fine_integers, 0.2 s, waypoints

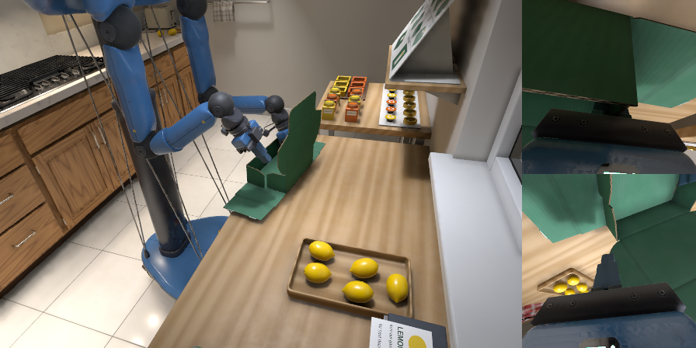R 457 -168 170, 51 16 -85, 17 94 28, 0. L 502 118 20, 44 -13 -89, 22 98 -3, 7. Base. Camera 743 -1033 728, -28 78 -56, 95 29 -6
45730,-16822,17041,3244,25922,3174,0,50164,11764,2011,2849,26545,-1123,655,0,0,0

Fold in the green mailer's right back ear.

43710,-21526,15964,3351,26358,5164,39,50230,11974,1779,2616,26664,-2108,0,-7,4,3
